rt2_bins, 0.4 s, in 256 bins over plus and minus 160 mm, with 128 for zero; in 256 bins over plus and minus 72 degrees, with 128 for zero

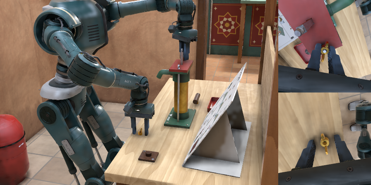R 361 -188 13, 1 1 -100, -100 1 -1, 40. L 492 53 268, 0 0 -100, -76 65 0, 16. Base. Camera 744 -1389 681, -28 89 -37, 96 29 -3

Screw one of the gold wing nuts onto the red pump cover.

0 128 128 128 128 128 128 238 128 128 127 128 128 129 163 128 128 128
